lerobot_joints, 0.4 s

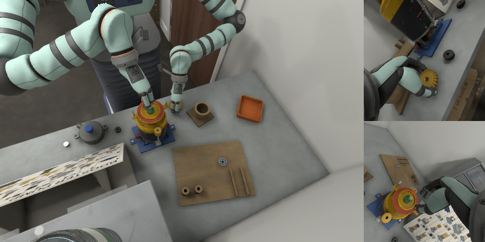R joints 77 37 -49 116 94 -128 116, 481 -34 259, 0 -1 -100, 99 15 -1, 28, tips 13 19 105, 20 60 105, 5 60 105. L joints 41 50 -65 124 40 -80 84, 401 110 12, 0 0 -100, -92 39 0, 47, tips 13 -8 105, 20 -67 105, 5 -68 105. Torso joints 229. Base. Camera 804 -100 760, -38 25 -89, 40 91 8
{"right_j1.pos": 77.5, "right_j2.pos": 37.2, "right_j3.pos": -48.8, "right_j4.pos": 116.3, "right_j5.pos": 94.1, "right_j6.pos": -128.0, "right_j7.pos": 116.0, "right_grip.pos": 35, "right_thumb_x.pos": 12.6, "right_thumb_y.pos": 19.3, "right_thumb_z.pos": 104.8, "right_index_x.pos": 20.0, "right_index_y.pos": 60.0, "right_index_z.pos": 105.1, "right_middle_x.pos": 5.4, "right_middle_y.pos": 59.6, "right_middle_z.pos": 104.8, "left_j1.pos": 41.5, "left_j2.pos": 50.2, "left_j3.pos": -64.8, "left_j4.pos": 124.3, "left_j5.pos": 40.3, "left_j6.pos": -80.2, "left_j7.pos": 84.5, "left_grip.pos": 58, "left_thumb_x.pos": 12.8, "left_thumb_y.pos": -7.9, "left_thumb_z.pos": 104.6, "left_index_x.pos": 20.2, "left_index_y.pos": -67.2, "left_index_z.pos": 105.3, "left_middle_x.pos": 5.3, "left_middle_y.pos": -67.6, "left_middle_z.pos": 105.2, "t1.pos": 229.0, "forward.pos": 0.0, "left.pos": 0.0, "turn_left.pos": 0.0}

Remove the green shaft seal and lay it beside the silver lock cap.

{"right_j1.pos": 72.2, "right_j2.pos": 33.0, "right_j3.pos": -51.5, "right_j4.pos": 113.6, "right_j5.pos": 82.9, "right_j6.pos": -123.1, "right_j7.pos": 112.0, "right_grip.pos": 35, "right_thumb_x.pos": 12.7, "right_thumb_y.pos": 18.7, "right_thumb_z.pos": 104.6, "right_index_x.pos": 20.0, "right_index_y.pos": 60.2, "right_index_z.pos": 105.0, "right_middle_x.pos": 5.4, "right_middle_y.pos": 59.8, "right_middle_z.pos": 104.9, "left_j1.pos": 41.5, "left_j2.pos": 50.3, "left_j3.pos": -64.8, "left_j4.pos": 124.2, "left_j5.pos": 40.3, "left_j6.pos": -80.0, "left_j7.pos": 84.4, "left_grip.pos": 39, "left_thumb_x.pos": 13.7, "left_thumb_y.pos": -24.9, "left_thumb_z.pos": 102.7, "left_index_x.pos": 19.3, "left_index_y.pos": -59.6, "left_index_z.pos": 104.5, "left_middle_x.pos": 5.3, "left_middle_y.pos": -58.2, "left_middle_z.pos": 103.3, "t1.pos": 229.0, "forward.pos": 0.0, "left.pos": 0.0, "turn_left.pos": 0.0}
